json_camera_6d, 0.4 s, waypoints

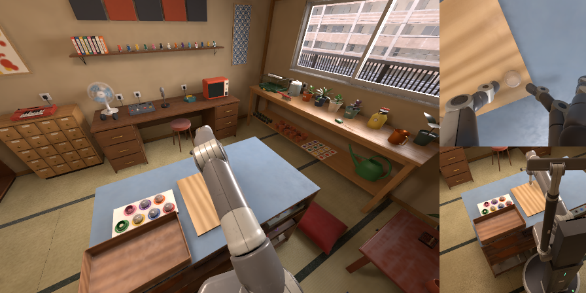R -87 144 1075, 0 78 62, 1 -62 78, 54, tips 0 -39 176, 30 125 157, 0 37 178, -30 124 157. Base. Camera 854, 0 -79 -61
{"arm": {"position": [-0.087, 0.144, 1.075], "rotation": [-1.000, -0.004, 0.006, 0.008, -0.623, 0.782], "gripper": 0.054, "thumb": [0.000, -0.039, 0.176], "index": [0.030, 0.125, 0.157], "middle": [0.000, 0.037, 0.178], "ring": [-0.030, 0.124, 0.157]}, "base": [0.000, 0.000, 0.000]}

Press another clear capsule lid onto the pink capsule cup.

{"arm": {"position": [-0.086, 0.148, 1.077], "rotation": [-1.000, -0.004, 0.008, 0.009, -0.626, 0.780], "gripper": 0.054, "thumb": [0.000, -0.039, 0.176], "index": [0.030, 0.125, 0.157], "middle": [0.000, 0.037, 0.178], "ring": [-0.030, 0.124, 0.158]}, "base": [0.000, 0.000, 0.000]}
